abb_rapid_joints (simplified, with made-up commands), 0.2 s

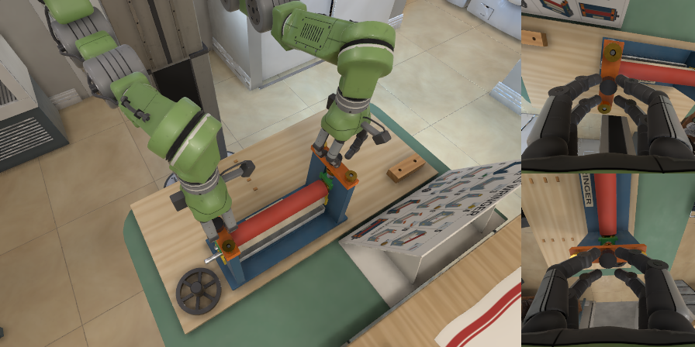R joints -7 12 68 35 116 152 124, 577 -137 247, 0 0 -100, 100 -2 0, 20, tips 19 -18 146, 18 18 146, -18 17 147, -18 -18 146. L joints -4 7 81 21 126 140 -134, 574 163 248, 1 0 -100, 11 -99 0, 19, tips 18 18 147, 18 -17 147, -18 -18 147, -18 17 147. Torso joints 841. Base. Camera 851 -181 800, -48 26 -83, 51 86 -3
T_ROB_R: MoveAbsJ [-7.1,11.6,67.6,35.4,115.9,152.5,124.3], v10, fine, tool0;
T_ROB_R: g_MoveTo 19.5;
T_ROB_R: Set_thumb [18.9,-17.9,146.1];
T_ROB_R: Set_index [18.4,17.6,146.5];
T_ROB_R: Set_middle [-18.4,17.4,146.6];
T_ROB_R: Set_ring [-18.4,-17.9,146.3];
T_ROB_L: MoveAbsJ [-4.0,7.5,81.2,20.9,125.8,140.3,-133.7], v10, fine, tool0;
T_ROB_L: g_MoveTo 18.7;
T_ROB_L: Set_thumb [18.2,17.5,146.7];
T_ROB_L: Set_index [18.4,-17.2,146.6];
T_ROB_L: Set_middle [-18.4,-17.8,146.7];
T_ROB_L: Set_ring [-18.4,17.2,146.8];
Set_torso [841.2];
Set_base [0.0,0.0,0.0];

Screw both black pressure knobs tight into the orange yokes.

T_ROB_R: MoveAbsJ [-7.1,10.7,71.9,30.1,119.8,147.8,99.2], v150, fine, tool0;
T_ROB_R: g_MoveTo 19.3;
T_ROB_R: Set_thumb [18.9,-17.2,146.5];
T_ROB_R: Set_index [18.4,16.9,146.4];
T_ROB_R: Set_middle [-18.4,17.2,146.5];
T_ROB_R: Set_ring [-18.4,-18.2,146.4];
T_ROB_L: MoveAbsJ [-4.0,8.0,76.8,27.0,122.0,145.1,-108.3], v150, fine, tool0;
T_ROB_L: g_MoveTo 18.9;
T_ROB_L: Set_thumb [18.4,16.8,146.8];
T_ROB_L: Set_index [18.4,-16.6,146.6];
T_ROB_L: Set_middle [-18.4,-17.9,146.4];
T_ROB_L: Set_ring [-18.4,16.7,146.7];
Set_base [0.1,0.1,0.0];
